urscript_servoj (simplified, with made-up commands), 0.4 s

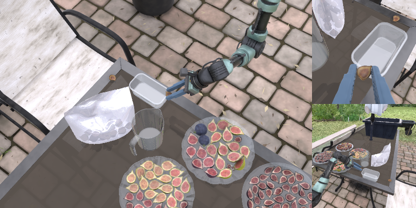R joints -15 14 15 111 -40 -93 -136, 518 -134 98, 39 -60 -70, -85 -53 -2, 26. Torso joints 510. Camera 1123 333 1442, -35 -32 -88, -60 80 -5
servoj([-0.2543, 0.2362, 0.2556, 1.9403, -0.6930, -1.6236, -2.3702])
rq_move(173)
set_torso([0.510])

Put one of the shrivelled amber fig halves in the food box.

servoj([-0.1742, 0.4363, 0.3035, 1.6999, -0.8252, -1.6900, -2.2347])
rq_move(178)
